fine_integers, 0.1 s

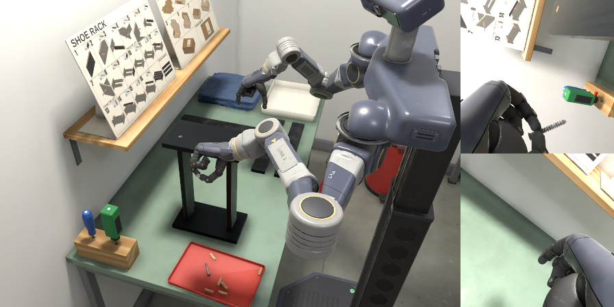R 446 -207 343, -1 1 -100, 100 0 -1, 55, tips 15 -1 124, 15 94 125, 6 44 74, -10 41 66, -21 39 60. L 467 278 390, 40 48 -78, -90 37 -23, 0, tips 18 -37 106, 19 -53 108, 7 -45 62, -10 -44 56, -22 -41 51. Base. Camera 153 1005 1093, 23 -75 -62, -96 -30 0
44578,-20735,34331,-22105,-22046,4,5498,1507,-93,12447,1477,9444,12511,608,4368,7393,-998,4061,6646,-2134,3928,5983,46720,27773,38997,-14665,20065,2108,0,1800,-3702,10621,1894,-5283,10799,688,-4517,6216,-994,-4362,5562,-2181,-4149,5060,0,0,0

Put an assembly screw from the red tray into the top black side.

44572,-20719,34331,-22101,-22046,3,5506,1513,-91,12450,1476,9463,12508,610,4368,7403,-1000,4060,6656,-2106,3931,5989,46748,26491,42555,-13037,19900,2799,25,1904,-4282,10341,2030,-4778,10433,685,-4521,6210,-1005,-4384,5528,-2144,-4148,5064,12,13,-3
